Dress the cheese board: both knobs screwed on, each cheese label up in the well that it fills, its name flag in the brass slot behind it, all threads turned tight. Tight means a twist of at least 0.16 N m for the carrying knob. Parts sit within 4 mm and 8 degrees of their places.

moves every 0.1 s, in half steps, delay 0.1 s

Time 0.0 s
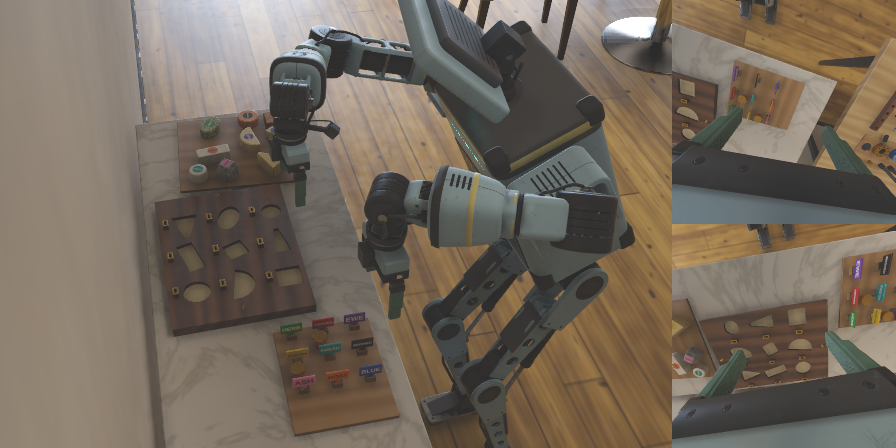C543 R480800600501600499531499405110e497762673 L523788515499600500531500405110e600732502

hold
B502501506
B507504521
B513507539
B518510550
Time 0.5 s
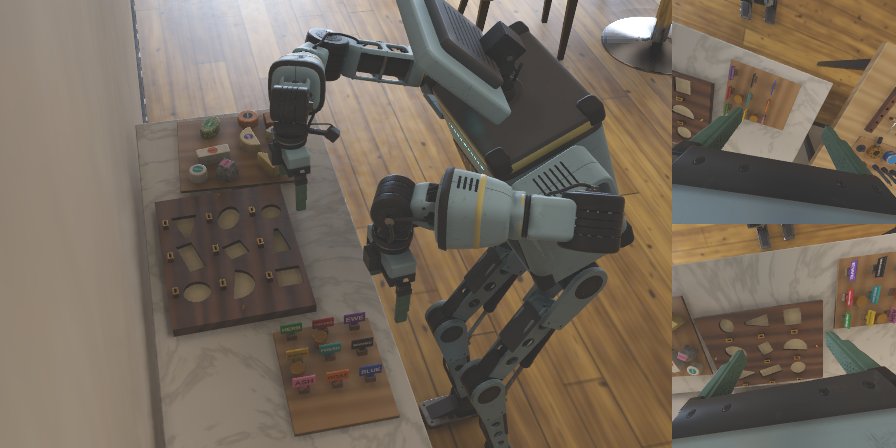C543 R480800594501600499535499406110e495762670 L526787511499600500535500406110e602732501

B518510551
B515508542
B508504524
hold
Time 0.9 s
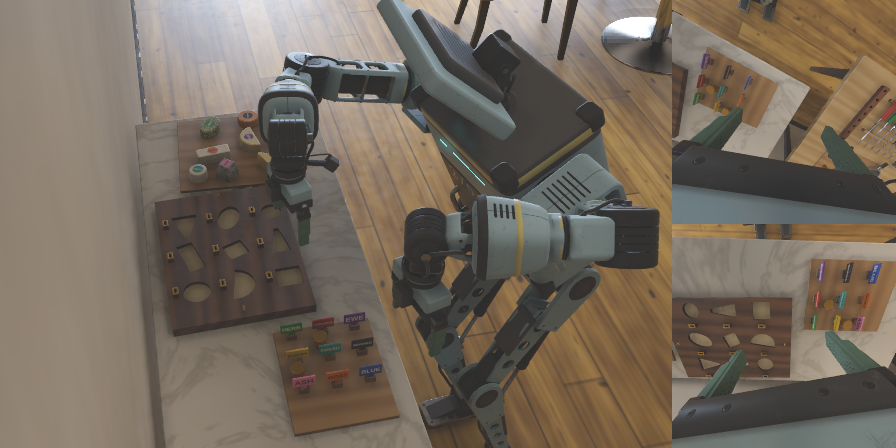C543 R481801569501600500547500412110e485762644 L538788492499600500548501412110e616732494

hold
hold
hold
hold
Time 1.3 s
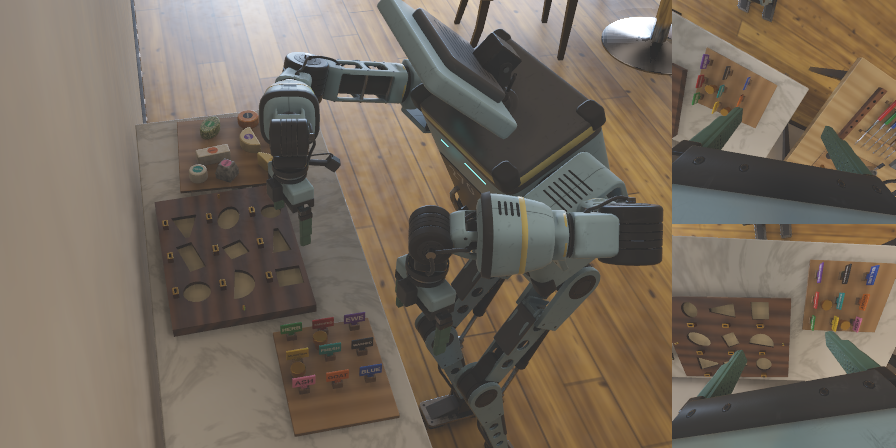C543 R481800571501600499547499412110e485762645 L538788494499600500547500412110e616732495

hold
hold
R501504498500506500484
R510528480500534500500
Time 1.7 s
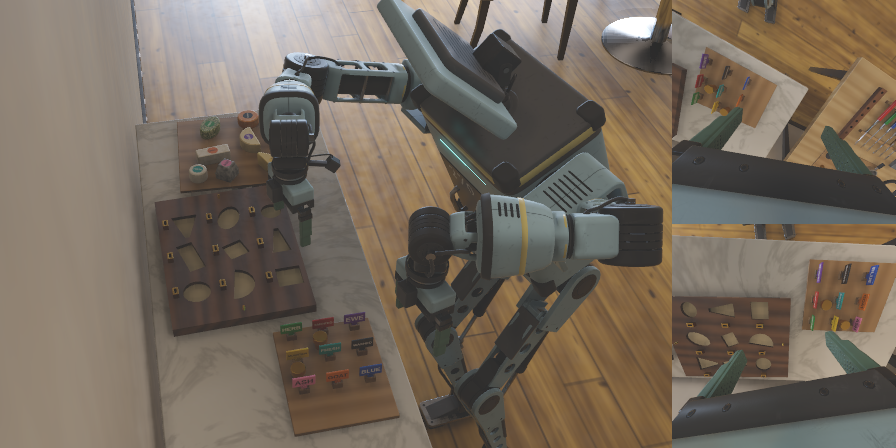C543 R481801570501600499546499411109e485762645 L538788494499600500547500412110e616732495

R517554462501564503470
R523570453501578503500
R523572451500582500486
R523570453498584499500
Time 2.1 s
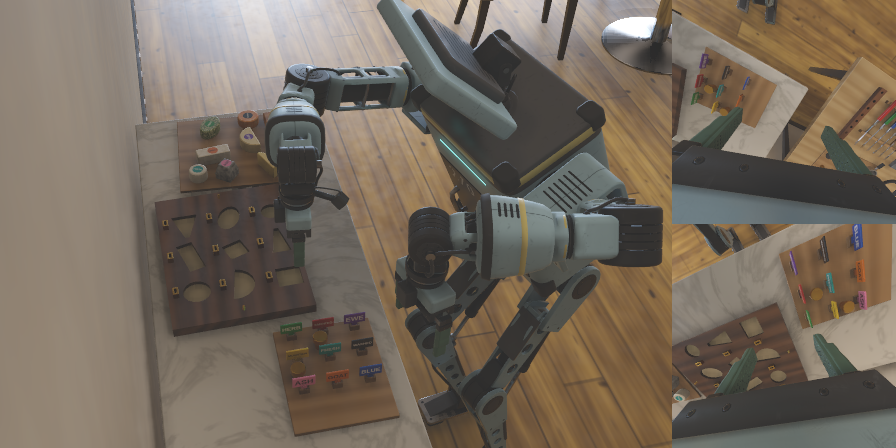C543 R485812562500600501502501400073e486766639 L538788493499600500547500412110e616732495

R523570453497586501492
R523570451497586501500
R523570451499584502495
R523572451500584500500
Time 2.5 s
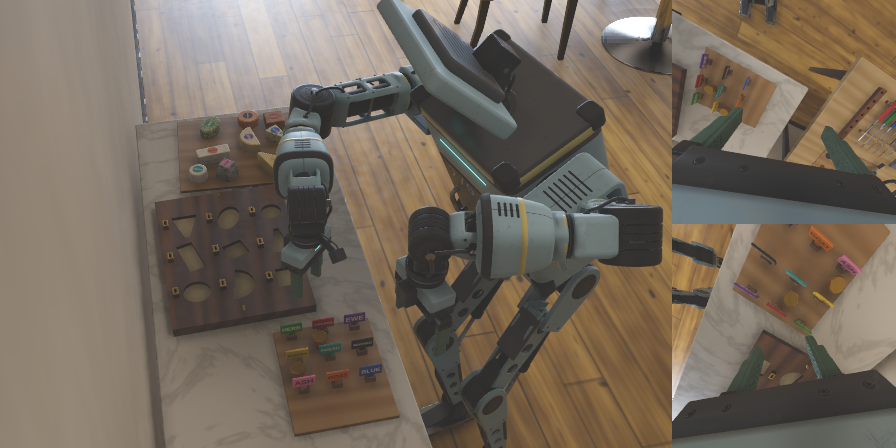C543 R489827552500600500442500418054e489773630 L538788494499600500547500412110e616732495

R523572453497582501496
R520570460497570501500
R515562472497552501500
R508538484500530500500
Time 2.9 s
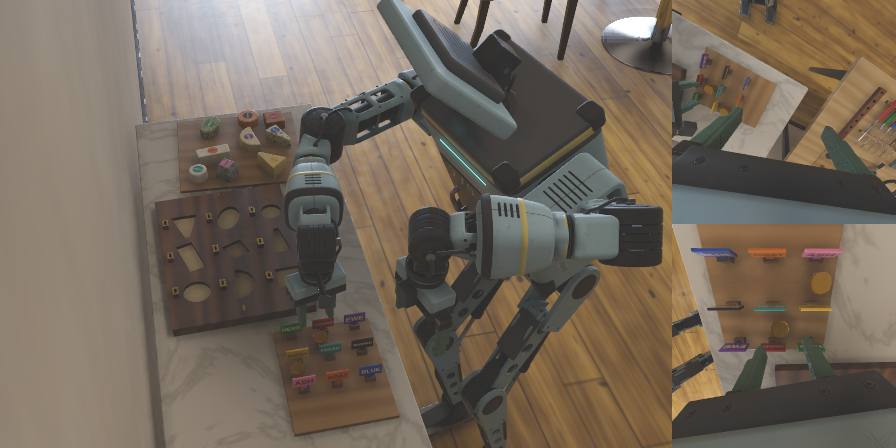C543 R494844542500600500407500464050e496783619 L538788493499600500547500412110e616732495

R502512494500510500500
hold
R500500500
R500502500
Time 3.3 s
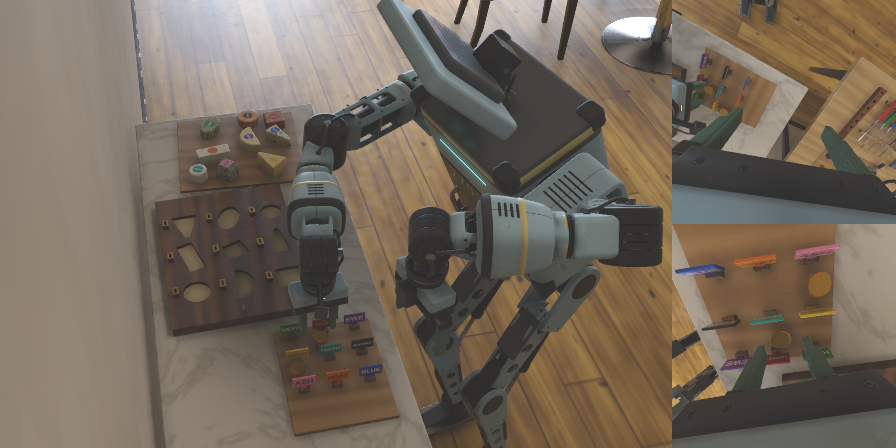C543 R494846541500600500405500469050e497784618 L538788494499600500547500412110e616732495

R504512501
R507522505
R505528504
R501530503
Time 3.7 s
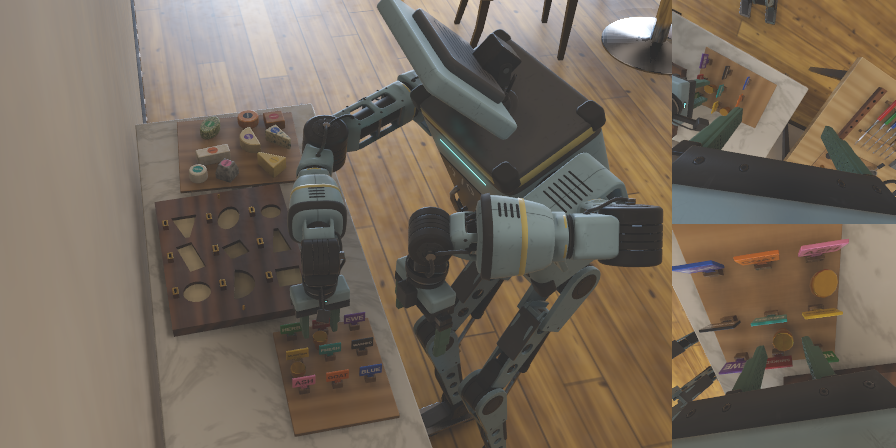C543 R495849542500600500405500468050e497785618 L538788494499600500547500412110e616732495

R500530500
R500528500
R500524500
R500520500
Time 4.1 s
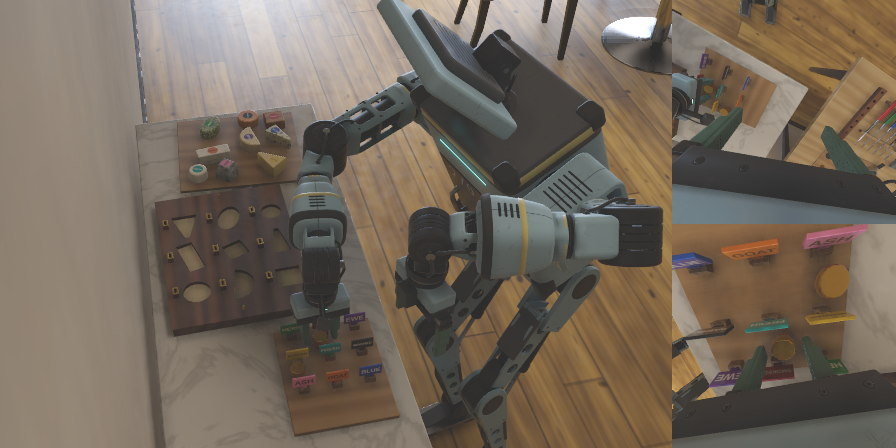C543 R495855542500600500405500469050e497788618 L538788494499600500547500412110e616732494

R500510500
hold
R500500500500500500460
R500500500500500500460
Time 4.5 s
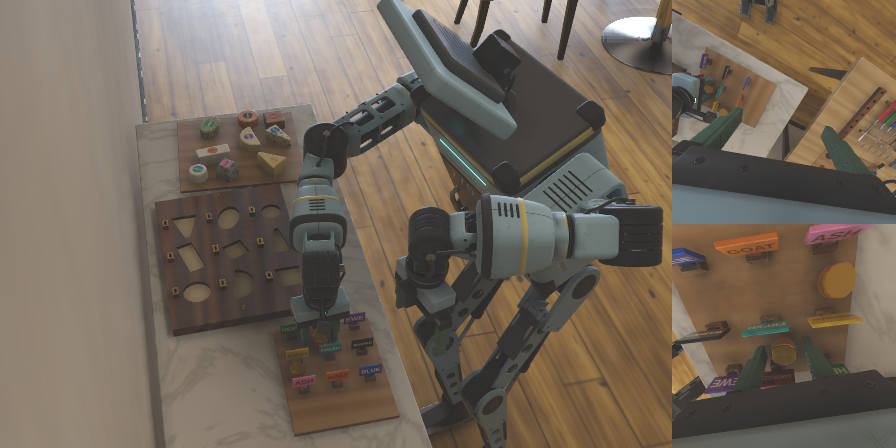C543 R495857542500600500405500469042e497790618 L538788494499600500547500412110e616732495

R500500500500500500460
R500500500500500500490
R500500500500500500490
R500500500500500500490
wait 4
R500468500e497474503
R500434500
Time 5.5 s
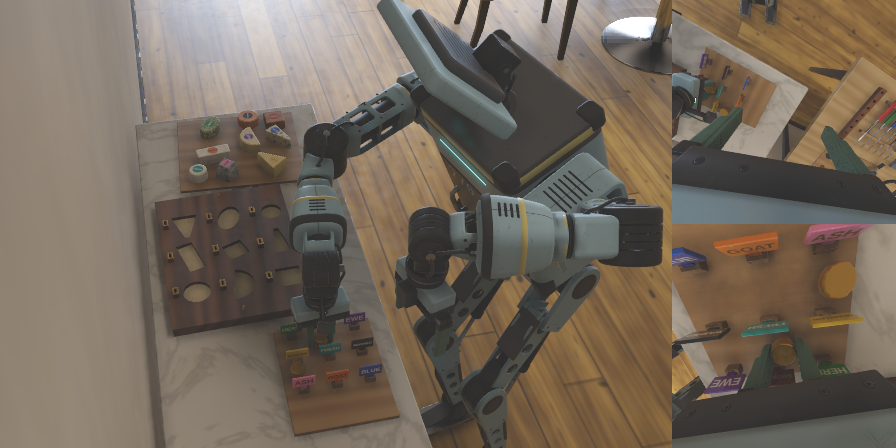C543 R496857542500600500405500469031e497788618 L538788494499600500547500412110e616732494

R500414500
R502416501
R500424500
R500438500500500500500
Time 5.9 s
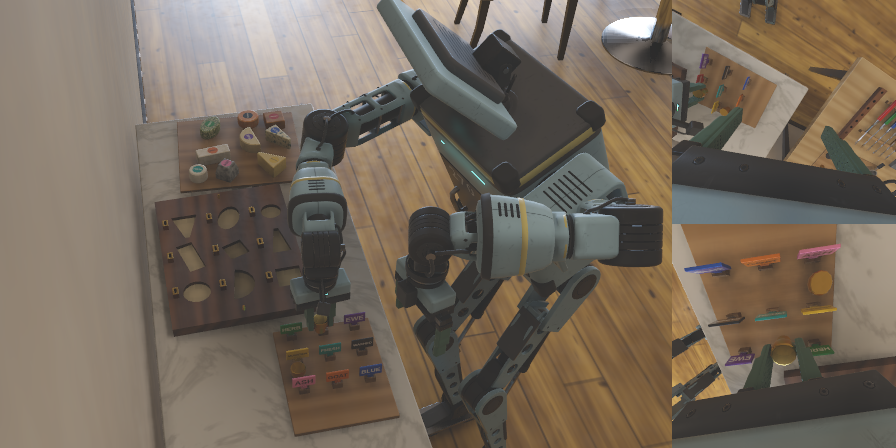C543 R495841542500600500405500469031e496780619 L538788494499600500547500412110e616732495

R500464500
hold
hold
R500500500
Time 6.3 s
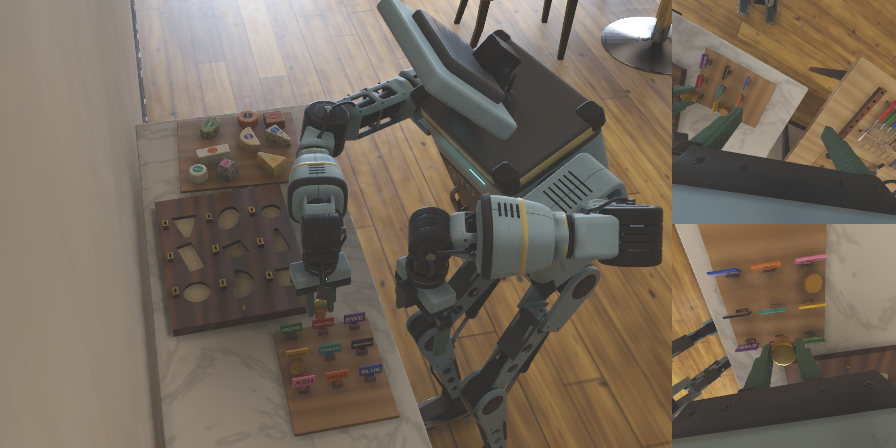C543 R495833542500600500405500469031e497776619 L538788494499600500547500412110e616732494

B500500499
B501497491
B503492477
B505486460
B506481446
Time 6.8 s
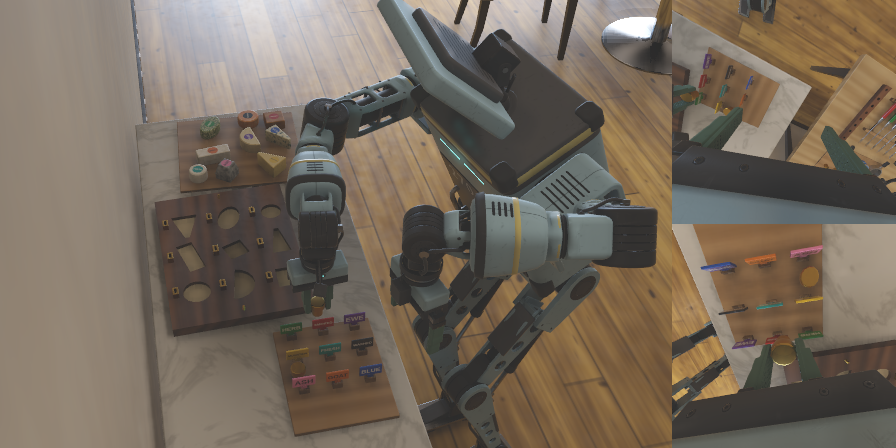C543 R491833548500600500404500473031e494776628 L531788498499600500543501410110e606732496

B507478437
B508476432
B508476431
B507477434
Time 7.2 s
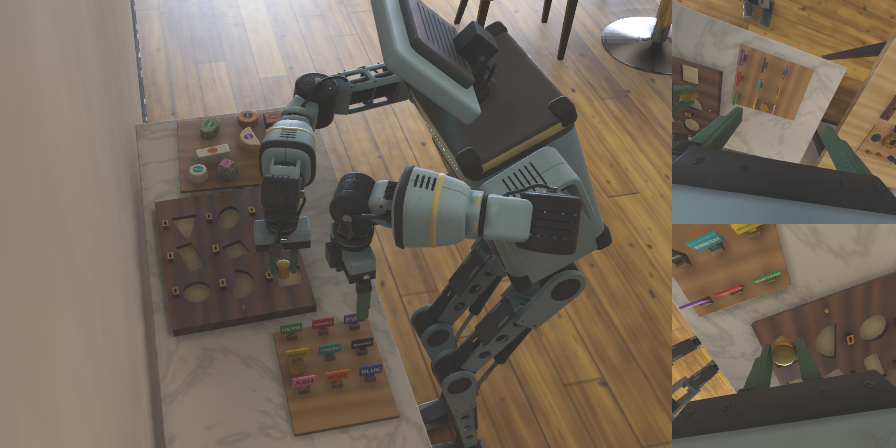C543 R473833574500600500401500489031e491776649 L505788518499600500528500404110e582732503

B506480442
B505484454
B503490469
B502496485
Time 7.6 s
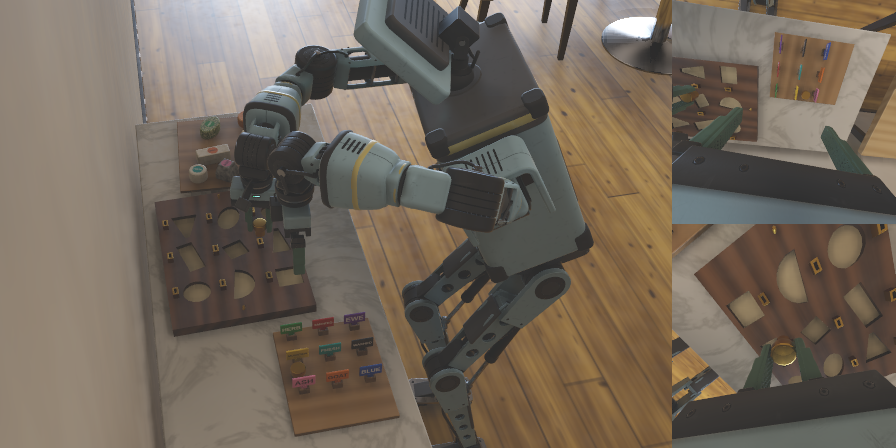C543 R460833605500600500400500507031e491776675 L482788544500600500511500401110e555732515

hold
hold
hold
hold
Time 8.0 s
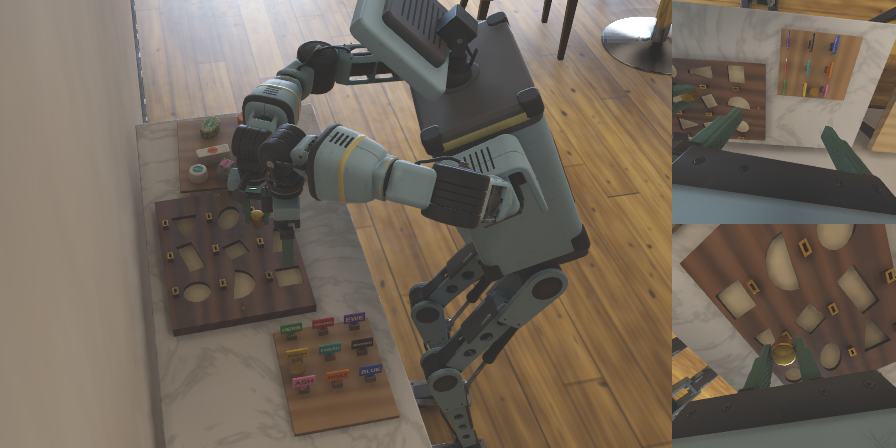C543 R459833608500600500400500509031e491776679 L479788547499600500508500400110e551732517

hold
hold
hold
R484502526500468500500 L505534483500472500490
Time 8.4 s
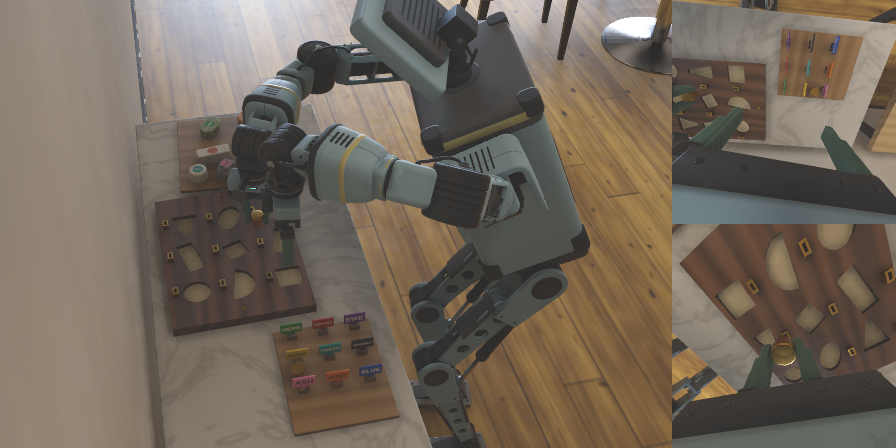C543 R459833609500600500400500509031e491776679 L479788547499600500508500400110e551732517

R466504555500434500500 L509568467499442497479
R458504569501420498500 L510588459501426498500
R459502568501418498500 L510590459500422500485
R459504566501418498500 L513594456500420500500
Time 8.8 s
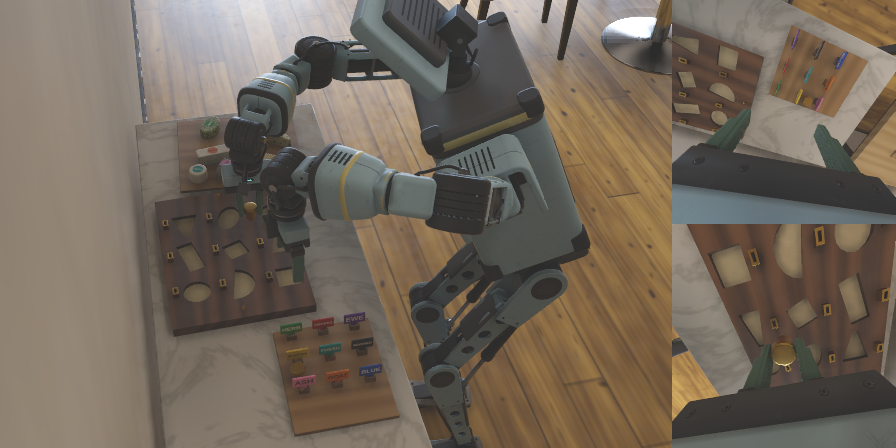C543 R454834618500600500404500471031e489777686 L480800541500600500542500409089e552735514

R459504566500418500500 L513592456500420500489
R459504568502418501500 L511592455500420500500
R461504566502418501500 L510592457498422499489
R459506566501418498500 L511594455498420499500
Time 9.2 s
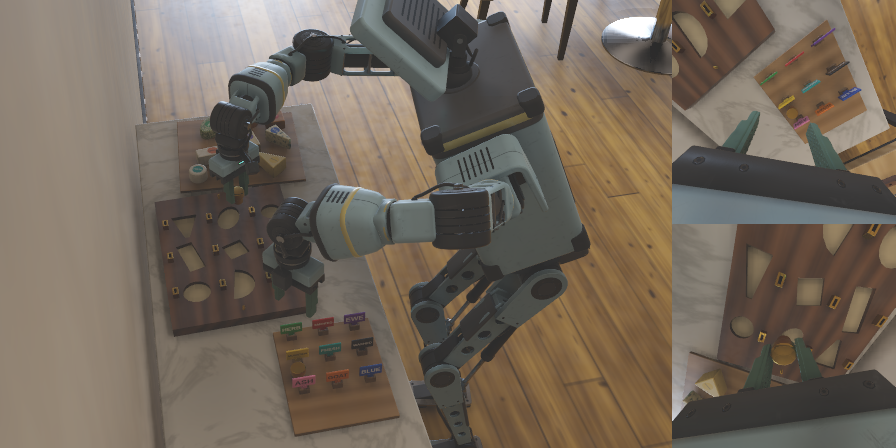C543 R445835632500600500438500421031e488778696 L483820531500600501586500449066e553740510

R459506568501418498500 L510594457499424502496
R459506568501418498500 L509584465499438502500
R462512565500420500500 L507566477500458500500
R469528552500434500500 L503536488500478500500
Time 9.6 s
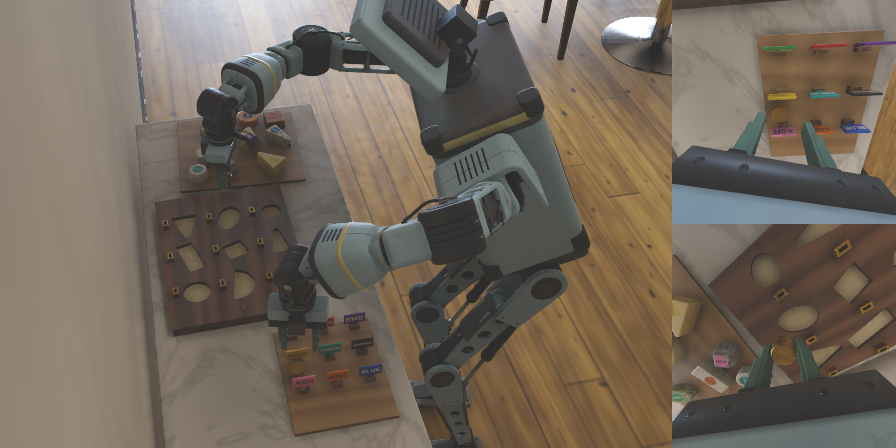C543 R435836649500600500502500400031e488781706 L485841522500600500600500504051e548746508

R477540538500454500500 L501512496
R488526519502476501500 L500500500
R498508506
R501498498500498500500
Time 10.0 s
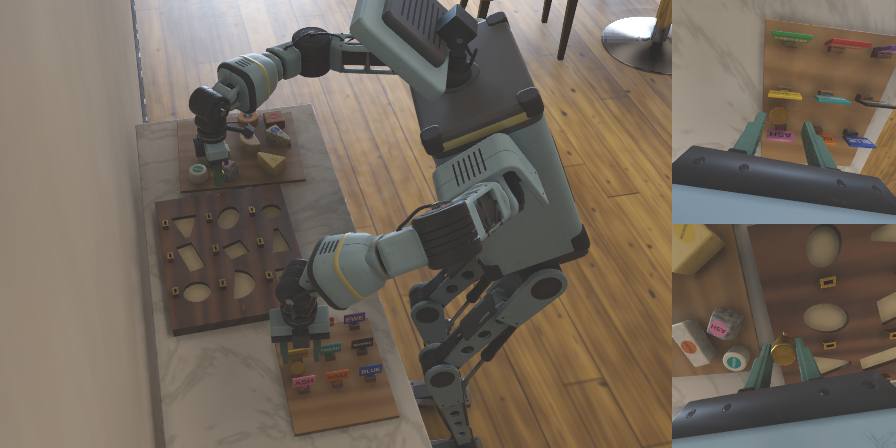C543 R431843656500600500530500404031e488784708 L485844521500600500600500510051e548746508

hold
hold
R499514497
R497528497
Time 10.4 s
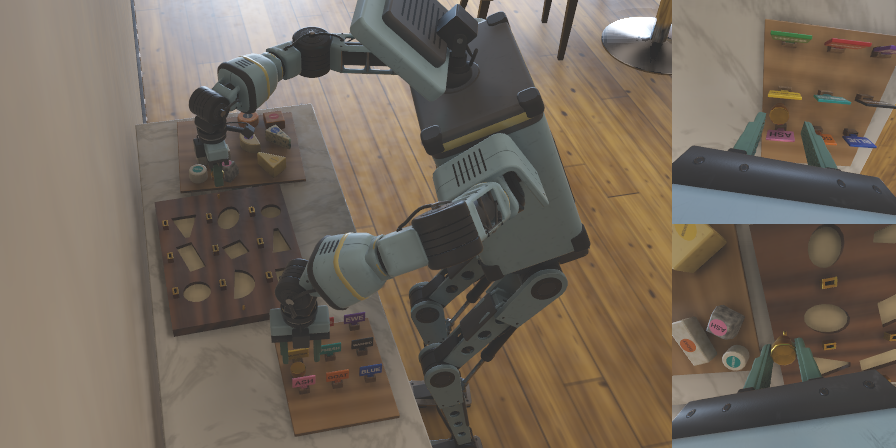C543 R431842656500600500530500405031e488784707 L485844521500600500600500510051e548746508

R497534497
R498530499
R500526500
R500520500
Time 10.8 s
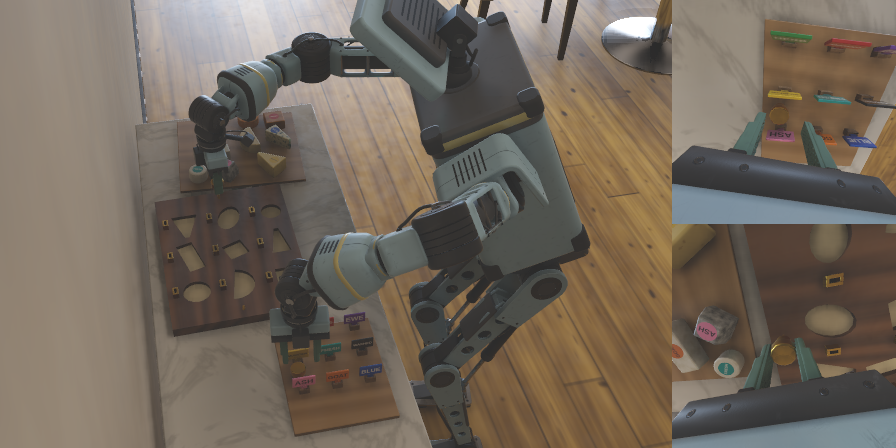C543 R431849655500600500530500405031e488787706 L485844521500600500600500509051e548746508

R500516500
R500514500
R500508500
hold
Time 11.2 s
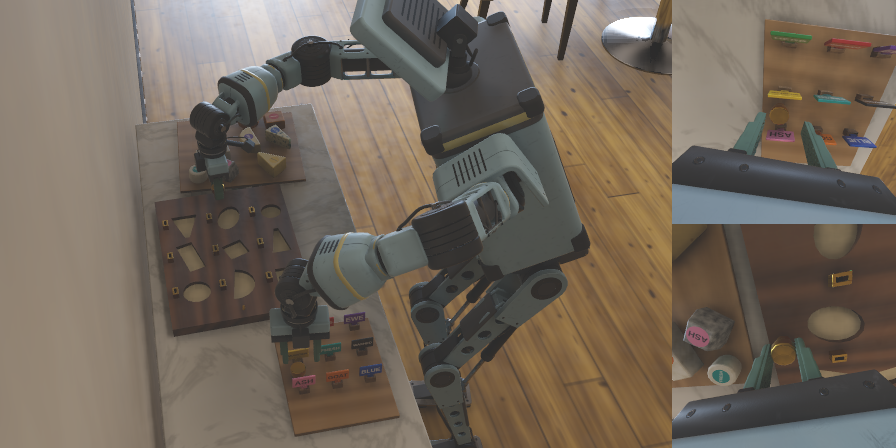C543 R431853655500600500530500405031e488789706 L485844521500600500600500509051e548746508

hold
L493512495
L488524493
L490530494
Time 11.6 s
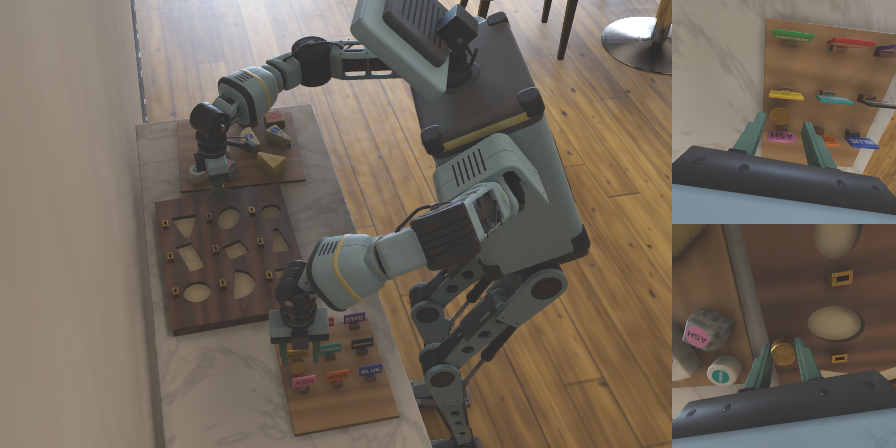C543 R431853655500600500530500405031e488789706 L484846520500600500600500509051e547747508

L495530496
L499528497
L500526500
L500524500
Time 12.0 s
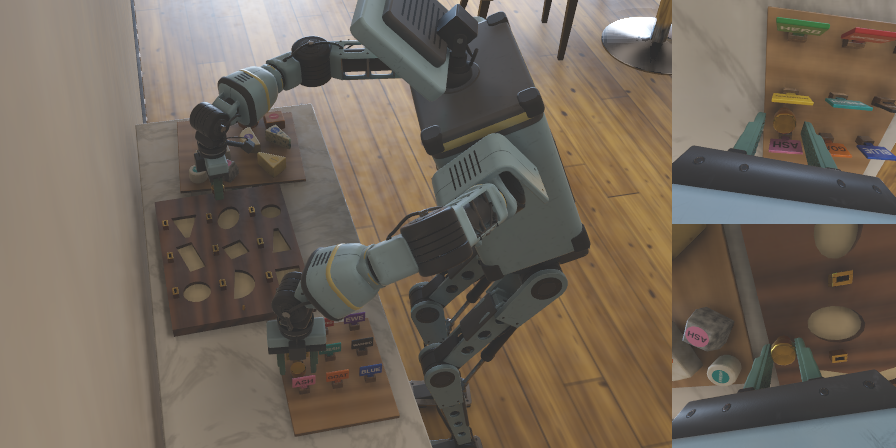C543 R431853655500600500530500405031e488789706 L483852520500600500600500509051e544750508

L500520500
hold
hold
L500500500
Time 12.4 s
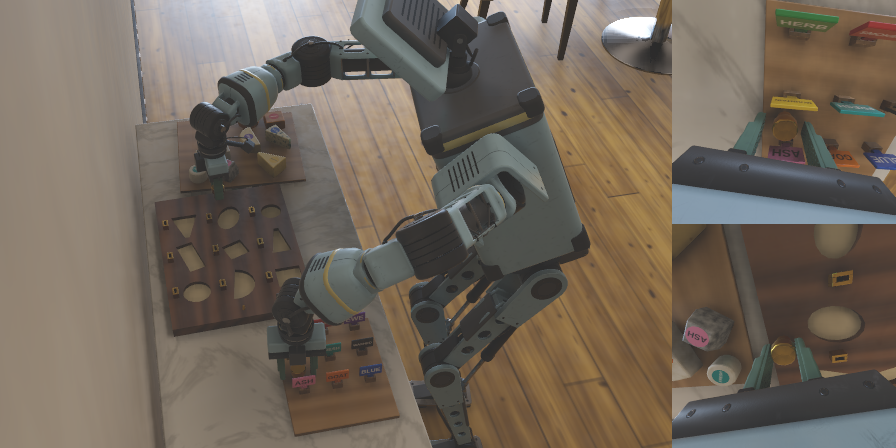C543 R431853655500600500530500405031e488789706 L483856520500600500600500509051e542752509

L500502500500500500460
L500502500500500500460
L500500500500500500460
L500498500500500500468
hold
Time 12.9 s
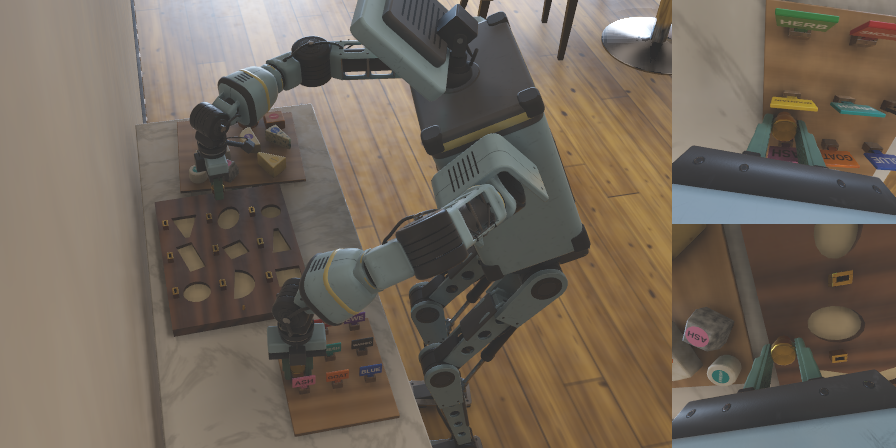C543 R431853655500600500530500405031e488789706 L483856520500600500600500509031e542752509

hold
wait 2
L498458499
L496418505
L481402527498494499500e511450521
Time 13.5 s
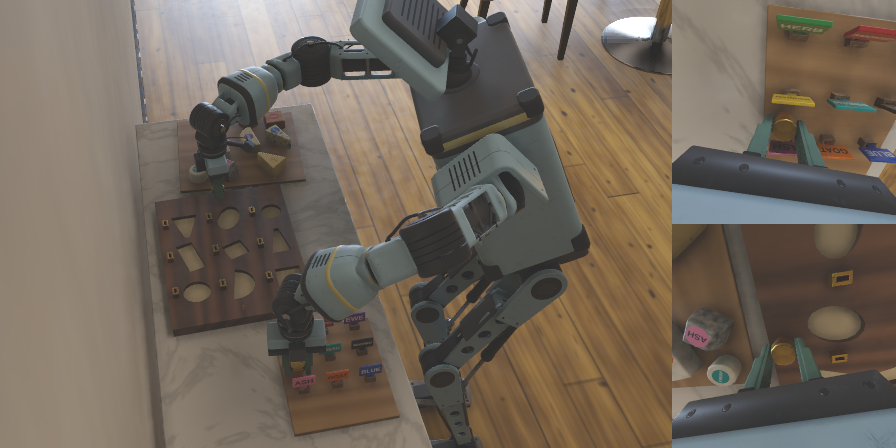C543 R431853655500600500530500405031e488789706 L483850520500600500600500510031e544751508

L464416553498490499500e484454537
L443446579498486499500e457486533
L434480592500484500500e439524524
L429496599500482500500e430540524
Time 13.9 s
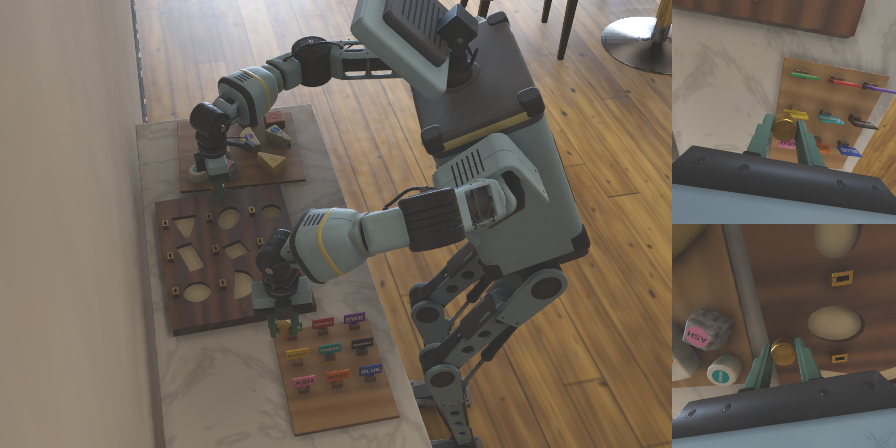C543 R431853655500600500530500405031e488789705 L474835533500600499598500518031e542743514

L428500601500482500500e428546530
L428500603499482502500e429550534
L432508596501482503500e429556539
L448524572501486503500e443548536
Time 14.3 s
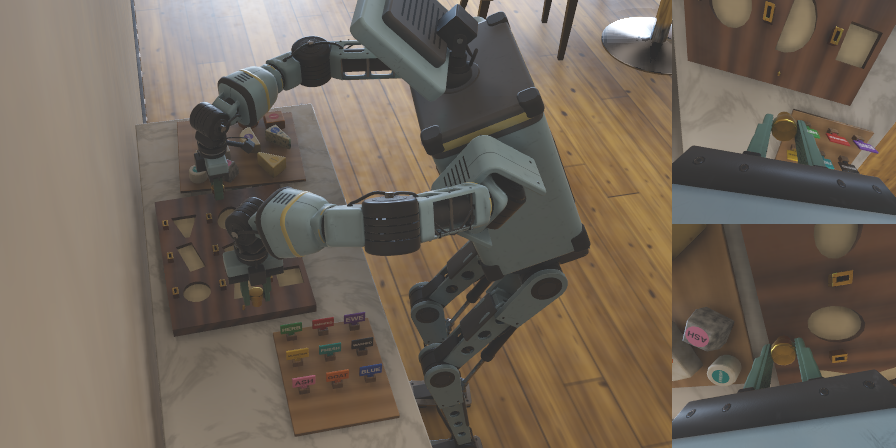C543 R431853655500600500530500405031e488789706 L460835555500600499595500531031e526753521

L468538548500492500500e461538528
L485526522e482520514
L495510507e494508504
L498498499501500503500e503498497
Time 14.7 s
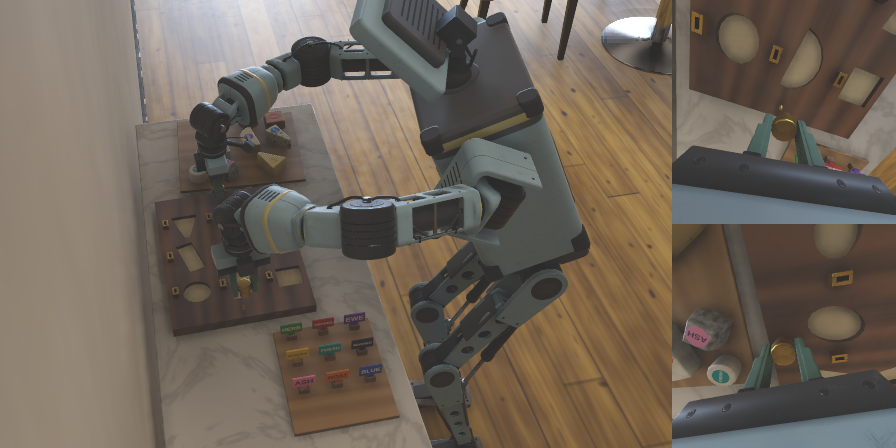C543 R431853655500600500530500405031e488789706 L454841564500600500593500536031e517761527

Le501500498
hold
hold
L496514499
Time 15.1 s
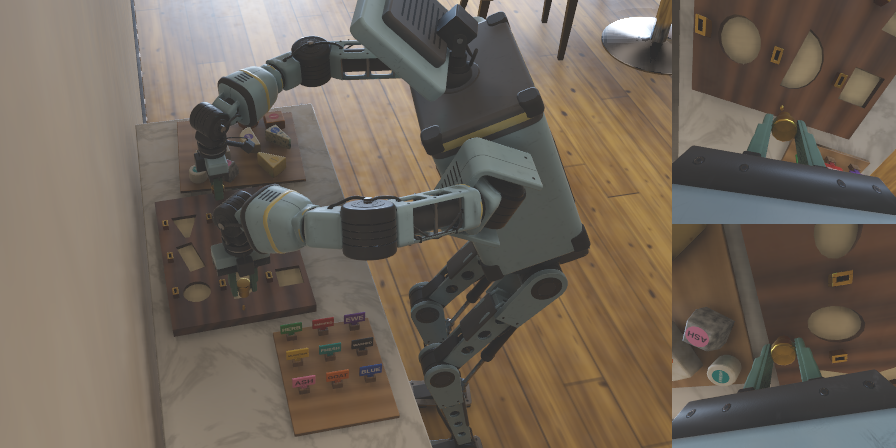C543 R431853655500600500530500405031e488789706 L454841564500600500593500536031e517761527

L493526497
L494532498
L496530499
L498524499
